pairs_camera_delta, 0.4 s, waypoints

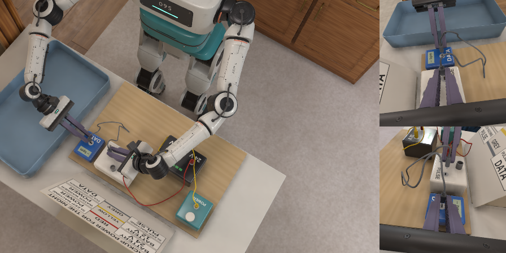R -383 40 1622, 65 61 45, -53 79 -32, 11. L -279 93 1577, -68 -15 72, 52 -79 33, 11. Base. Camera 2467, 6 -34 -94

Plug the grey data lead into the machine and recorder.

R: position x=-1 y=+6 z=+11 grip=-11 | L: position x=-1 y=+5 z=+15 grip=-11 | base forward=-1 left=+0 turn_left=+0.0
